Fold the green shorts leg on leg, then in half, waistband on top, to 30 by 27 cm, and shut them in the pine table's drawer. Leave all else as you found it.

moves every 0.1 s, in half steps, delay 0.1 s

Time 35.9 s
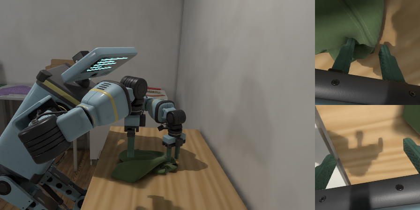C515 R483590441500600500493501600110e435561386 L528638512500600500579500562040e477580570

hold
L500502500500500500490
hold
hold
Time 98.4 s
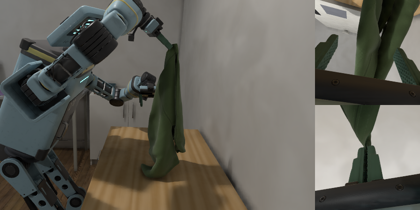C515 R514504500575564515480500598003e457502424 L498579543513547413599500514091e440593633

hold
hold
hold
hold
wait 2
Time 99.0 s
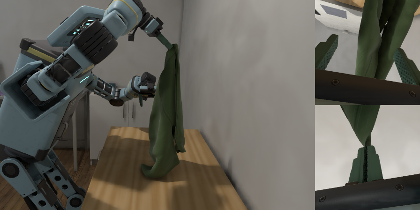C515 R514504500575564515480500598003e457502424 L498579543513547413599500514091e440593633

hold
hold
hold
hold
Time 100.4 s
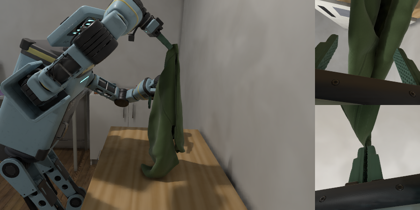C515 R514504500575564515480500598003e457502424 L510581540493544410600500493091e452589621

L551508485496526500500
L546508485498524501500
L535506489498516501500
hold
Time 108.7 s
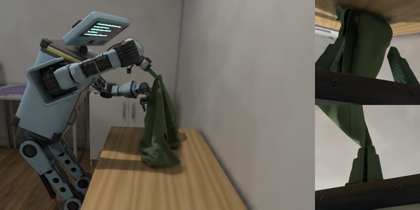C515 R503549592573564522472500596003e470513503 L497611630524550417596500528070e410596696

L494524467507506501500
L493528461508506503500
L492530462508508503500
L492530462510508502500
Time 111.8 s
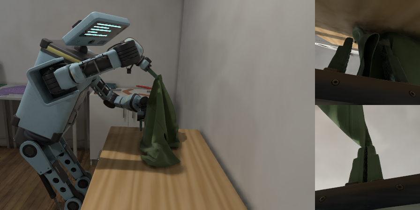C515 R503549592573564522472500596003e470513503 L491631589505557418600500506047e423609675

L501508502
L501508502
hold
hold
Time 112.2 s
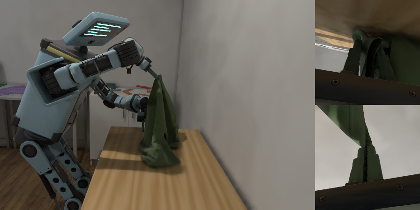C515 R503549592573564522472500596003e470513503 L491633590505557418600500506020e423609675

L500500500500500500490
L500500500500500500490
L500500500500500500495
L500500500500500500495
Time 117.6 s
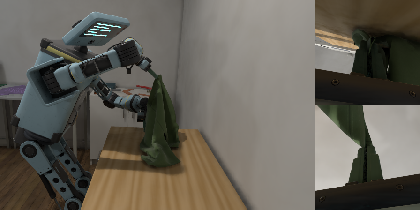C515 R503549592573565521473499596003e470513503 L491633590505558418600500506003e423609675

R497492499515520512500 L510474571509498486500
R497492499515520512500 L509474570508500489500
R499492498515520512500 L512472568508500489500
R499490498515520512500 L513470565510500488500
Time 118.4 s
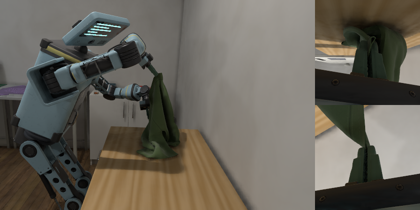C515 R502545591565574516506474596003e471514505 L496621619517566427598481506003e418598691

R499488498515520512500 L517466547509500486500
R498488496516520514500 L517464543508500489500
R499486498516520514500 L518462536508498489500
R498486496515520512500 L520462530510498488500
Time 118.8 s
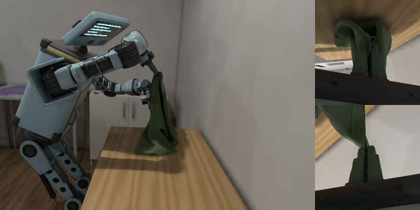C515 R502542590560579516524464590003e471514506 L500613629524569431596472505003e418593696

R498486496514522511500 L524462524510500488500
R498486496515522512500 L525460519510500488500
R498484496514522511500 L526458516514502488500
R499484494514522509500 L525458514517502489500
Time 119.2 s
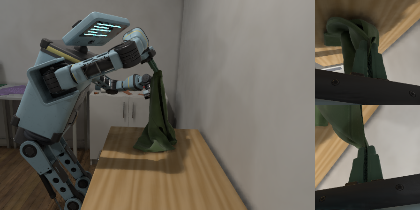C515 R502540590554582515542457580003e471514506 L505604634530572437593463502003e420589697

R501480493514524509500 L526456511517502489500
R500480491514524509500 L527452513520504490500
R498480492514524509500 L529450512520504490500
R500480491514522509500 L529448512517502489500
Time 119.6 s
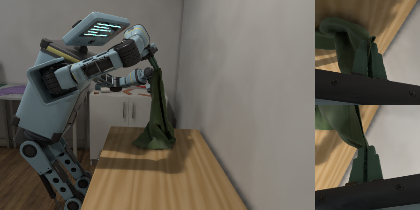C515 R502536588551585514558453567003e470513507 L511594637534578447590456494003e427583697

R499478489514522509500 L530446514517502489500
R499476489514524509500 L531446513517502489500
R499476489514524509500 L531444511519504488500
R499478489514524509500 L531444511520504490500
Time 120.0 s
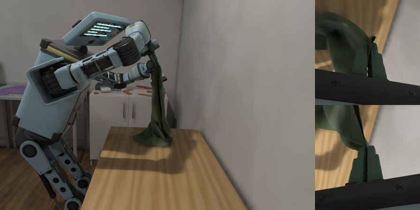C515 R502531586548587514572452550003e469511506 L518583640540581457586450486003e435576695

R499476489513524511500 L531442511518502491500
R499476489513524511500 L530440510517502489500
R498476492514522509500 L531440511519502488500
R498476492513522507500 L530440510519502488500
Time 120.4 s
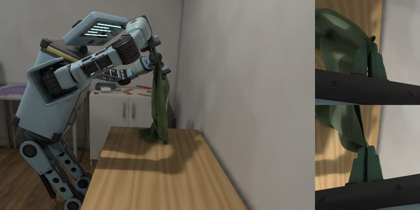C515 R501526584543589515583454531003e469509506 L525570643546583467581446477003e442568691

R499476494514524509500 L530440510517504489500
R498476496514524509500e487478497 L527442509517504489500
R496476497514524509500e483468497 L527442509519502488500
R496474497514524509500e486476498 L526442507519502488500
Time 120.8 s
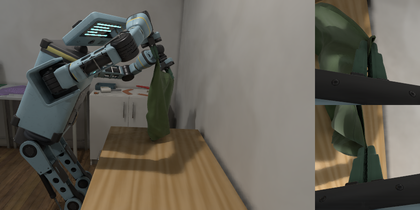C515 R501521582540590516590458511003e467506506 L531557645552583478576444467003e448559688

R496476497512524510500 L524442508518504491500
R495480498510524511500 L523444506519504493500
R496476500509526509500 L522442504521504494500
R493476499509526509500 L522444500521504494500
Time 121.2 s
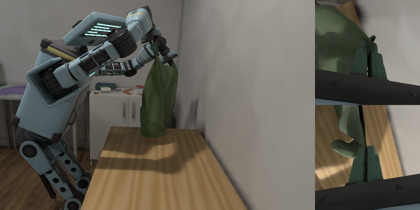C515 R500516582536592517593465490003e465502506 L537544646557582488571444457003e453550683

R491478500509524509500 L521444498521504494500
R490478498509524509500 L523442497520504494500
R492476497509526509500 L522442495520504494500
R492476497509526509500 L521442494521504494500
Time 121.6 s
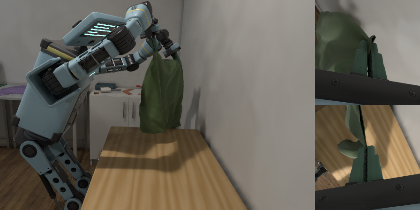C515 R499511582533593516592473470003e463500509 L542532646559580499568449446003e457539676

R488476499509524509500 L521442489521506494500
R488476499509524509500 L520442487521506494500
R488478499510526511500 L520442487521504494500
R488478499510526511500 L522442486521504494500
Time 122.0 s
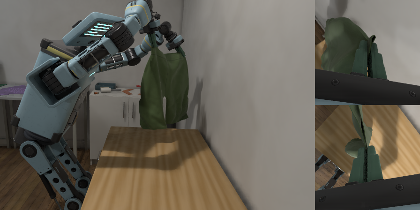C515 R496506582529594517586482451003e461497511 L547519644563577510563457436003e460528667

R488476499509526509500 L521440485521504494500
R487476500509524509500 L520440483520504494500
R487476500509524509500 L520440483520506494500
R488476499509524509500 L519444484519504493500
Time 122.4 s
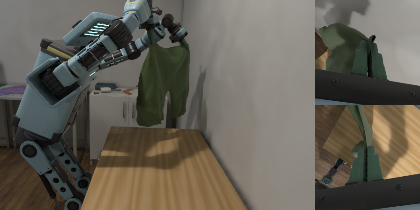C515 R494501582525595518575492435003e459494513 L552506640566573519559465428003e460516655

R493486499507514505500 L511466490513502495500
R497496499503504501500 L503488496
hold
hold
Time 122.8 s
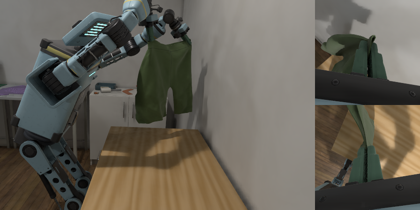C515 R492498581524595520569498428003e457493513 L554500638568569524557469424003e459510647

hold
hold
hold
B500499498
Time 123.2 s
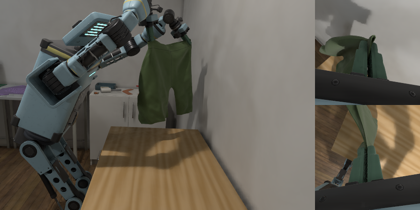C515 R492498581524595520569497428003e457493513 L554500638568569523557469424003e459510647

B500498491
B501496480
B502494467
B502492456
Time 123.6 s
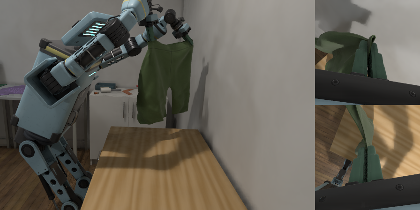C515 R493498576525595518566497425003e456493510 L557500630569569520554469422003e462510644

B502491446
B502489438
B502488432
B503487427
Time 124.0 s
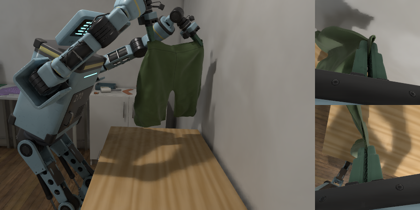C515 R494498551528595514552497415003e446493494 L566500594572569508540469414003e473510625

B503487425
B503487424
B502487426
B502487430
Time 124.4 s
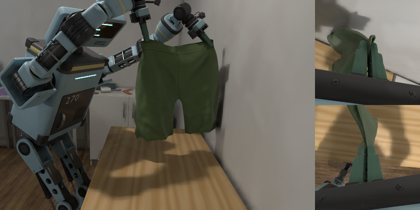C515 R488498518530595507531497405003e429493474 L567501543571569492519469407003e485510595

B502488436
B502490443
B502492451
B502494461
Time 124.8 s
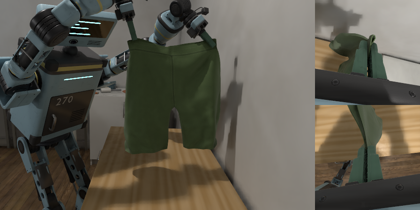C515 R476498493531595502513498401003e409493461 L559500502569569479501470405003e488510568

B501495473
B501497486
hold
hold
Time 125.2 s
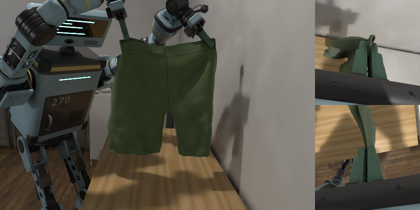C515 R471498484531595499506497400003e400493456 L555500488567569474494469405003e489510556

hold
hold
hold
hold
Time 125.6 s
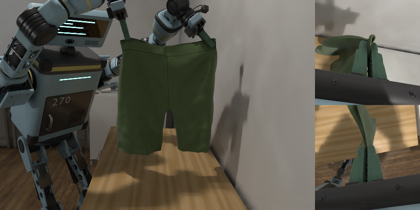C515 R472498485531595499506497400003e401493456 L555500489567569474494469405003e489510556

hold
hold
hold
hold
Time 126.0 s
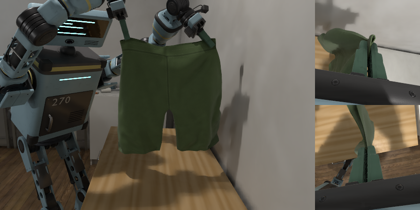C515 R472498485531595499506497400003e401493456 L555500489567569474494469405003e489510556

hold
hold
hold
hold
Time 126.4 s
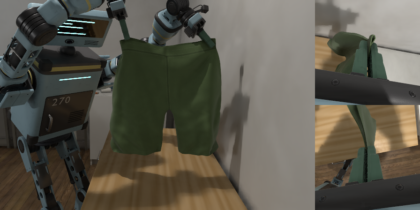C515 R472498485531595499506497400003e401493456 L555500489567569474494469405003e489510556

hold
hold
hold
hold
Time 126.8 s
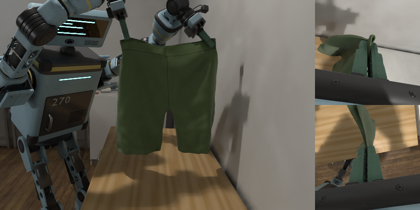C515 R472498485531595499506497400003e401493456 L555500489567569474494469405003e489510556

hold
hold
hold
hold
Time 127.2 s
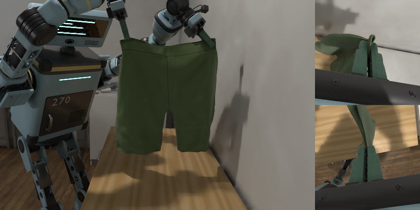C515 R472498485531595499506497400003e401493456 L555500489567569474494469405003e489510556

hold
hold
hold
hold
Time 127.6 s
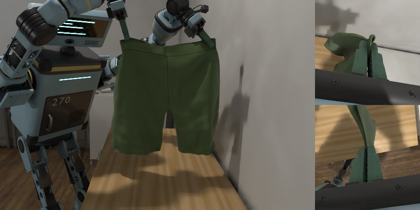C515 R472498485531595499506497400003e401493456 L555500489567569474494469405003e489510556

hold
hold
hold
hold
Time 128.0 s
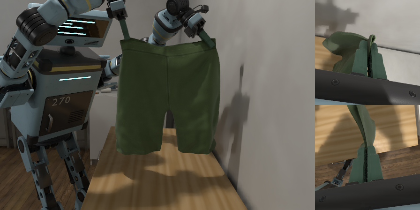C515 R472498485531595499506497400003e401493456 L555500489567569474494469405003e489510556

hold
hold
hold
hold
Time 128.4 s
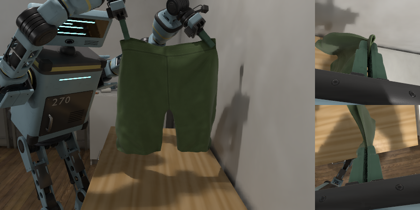C515 R472498485531595499506497400003e401493456 L555500489567569474494469405003e489510556

hold
hold
hold
hold
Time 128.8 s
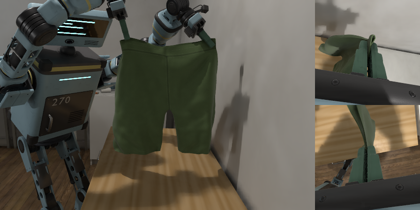C515 R472498485531595499506497400003e401493456 L555500489567569474494469405003e489510556

hold
hold
hold
hold
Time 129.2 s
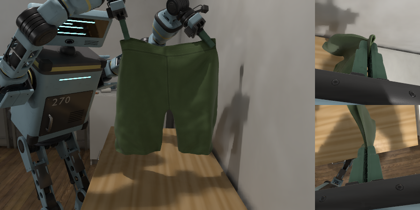C515 R472498485531595499506497400003e401493456 L555500489567569474494469405003e489510556

hold
hold
hold
hold
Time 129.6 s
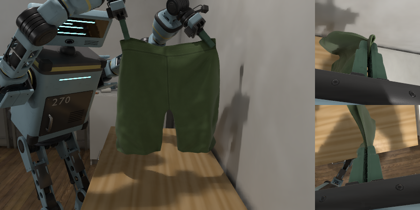C515 R472498485531595499506497400003e401493456 L555500489567569474494469405003e489510556

hold
hold
hold
hold
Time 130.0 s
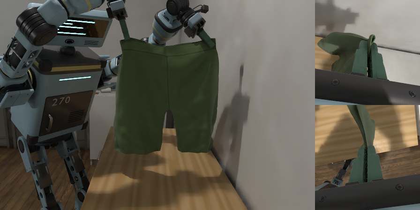C515 R472498485531595499506497400003e401493456 L555500489567569474494469405003e489510556

hold
hold
hold
hold
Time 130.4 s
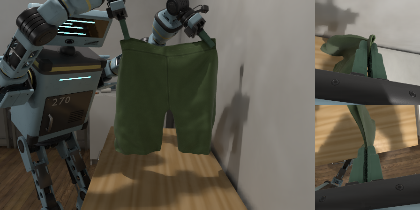C515 R472498485531595499506497400003e401493456 L555500489567569474494469405003e489510556

hold
B498502500
B493508500
B487516500
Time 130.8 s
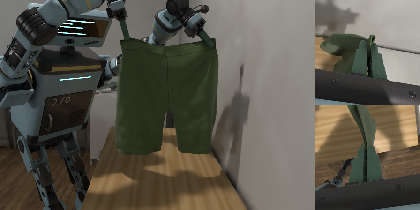C515 R472499485531595500506498400003e400493456 L555501489567569474494469405003e489510557

B481524501
B478528501
B476530501
B478528501
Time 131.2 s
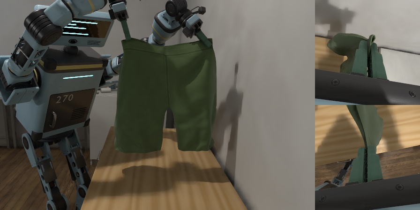C515 R471498500531595499506497400003e400493468 L555500504567569474495469405003e488510569

B482523500
B487516500
B493508500
hold
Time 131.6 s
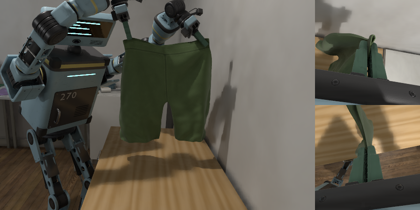C515 R471498512531595499506497400003e400493482 L555500516567569474495469405003e488510582

hold
B500500500
B498502500
B497504500
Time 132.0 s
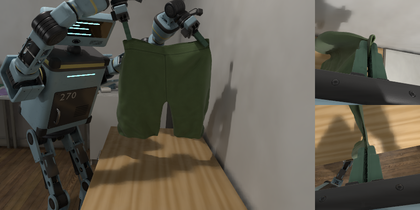C515 R471499511531595500506498400003e400493482 L554501515567569474495469405003e488510583

B497505500
B496505501
B496505501
B496505500
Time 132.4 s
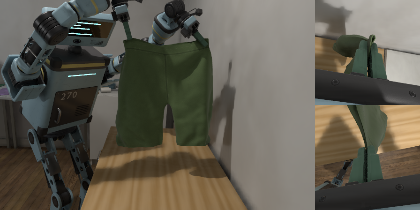C515 R471498514531595499506497400003e400493485 L555501518567569474495469405003e488510585

B495506500
B494507500
B494507500
B495507500
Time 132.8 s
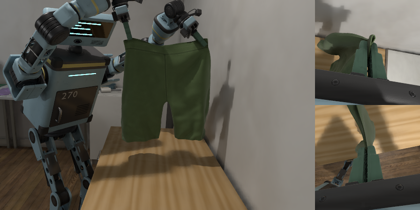C515 R471498518531595499506497400003e400493488 L554500522567569474495469405003e487510589

B494507500
B494508500
B494508500
B493508500
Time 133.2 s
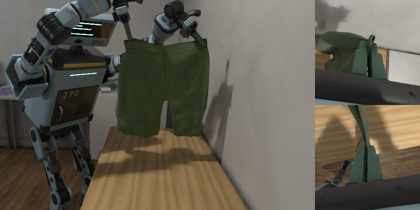C515 R470498522531595499506497400003e400493492 L554500526567569474495469405003e487510593

B493508500
B493508501
B494508501
B494509500
